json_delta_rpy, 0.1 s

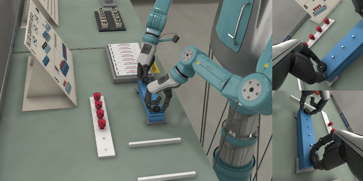R 365 -133 56, 0 0 -100, 62 79 0, 3, tips 2 33 125, 28 59 125, 6 44 69. L 364 58 57, 0 0 -100, -99 10 0, 17, tips 15 -25 124, 15 -69 125, 7 -43 75. Base. Camera 645 1084 805, -17 -82 -54, -98 18 3

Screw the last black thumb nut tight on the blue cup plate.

{"right": {"grip": 0.00, "thumb": {"thumb_x": 1.8, "thumb_y": 0.2, "thumb_z": -0.6}, "index": {"index_x": -1.7, "index_y": 0.5, "index_z": 0.1}}}
